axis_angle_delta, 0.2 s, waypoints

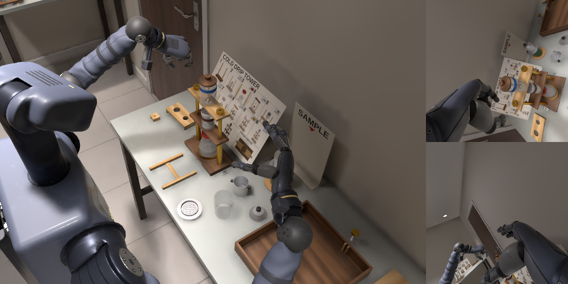R 469 -98 570, -24 97 -5, 87 24 43, 96, tips 15 -12 123, 21 106 124, 4 106 125, -13 107 122, -28 104 102. L 537 410 451, 20 39 -90, -89 46 0, 18, tips 15 -24 124, 15 -70 125, 6 -44 73, -10 -40 65, -21 -39 60. Base. Camera 70 -591 1251, 35 59 -73, 86 -51 0

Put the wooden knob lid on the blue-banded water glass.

right position: 0.0 0.0 0.0
left position: -3.6 1.9 -0.7; rotation: -0.17 0.98 0.13 0.4; gripper: 1.8; thumb: 0.1 -0.1 0.0; index: 0.0 0.1 0.0; middle: 0.0 0.1 0.0; ring: 0.0 0.0 0.0; little: 0.0 0.0 0.0
base: 0.0 0.0 0.0
